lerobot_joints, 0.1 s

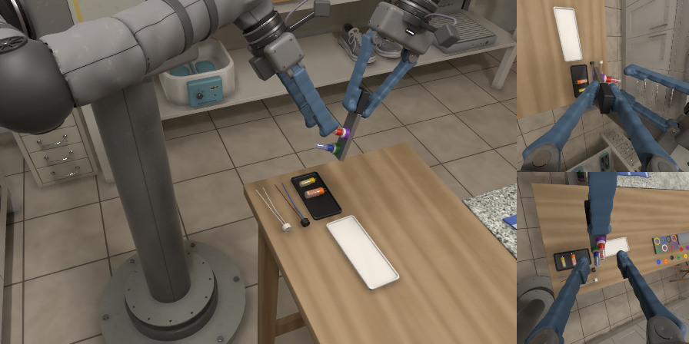R joints 100 4 -87 110 -145 99 5, 464 160 229, 50 28 -82, 85 -34 40, 48. L joints 86 62 -70 105 -95 102 -16, 489 226 245, -2 -53 -85, -49 -73 47, 13. Camera 869 -301 695, -56 45 -70, 63 78 0
{"right_j1.pos": 99.7, "right_j2.pos": 4.4, "right_j3.pos": -87.4, "right_j4.pos": 110.3, "right_j5.pos": -144.5, "right_j6.pos": 98.8, "right_j7.pos": 4.6, "right_grip.pos": 39, "left_j1.pos": 85.8, "left_j2.pos": 62.1, "left_j3.pos": -70.0, "left_j4.pos": 104.7, "left_j5.pos": -95.3, "left_j6.pos": 101.8, "left_j7.pos": -16.1, "left_grip.pos": 10}

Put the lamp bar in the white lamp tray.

{"right_j1.pos": 97.4, "right_j2.pos": 8.5, "right_j3.pos": -86.3, "right_j4.pos": 113.3, "right_j5.pos": -142.4, "right_j6.pos": 94.8, "right_j7.pos": 0.2, "right_grip.pos": 39, "left_j1.pos": 78.5, "left_j2.pos": 65.0, "left_j3.pos": -66.9, "left_j4.pos": 107.2, "left_j5.pos": -89.8, "left_j6.pos": 91.4, "left_j7.pos": -11.2, "left_grip.pos": 1}
